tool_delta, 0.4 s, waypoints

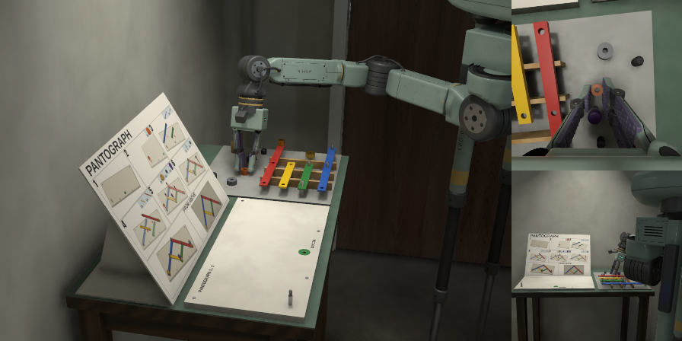R -28 680 1501, -9 96 -28, -95 0 31, 17. Base. Camera 706, 0 42 91, 100 0 0

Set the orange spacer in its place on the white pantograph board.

R537488462499500502483
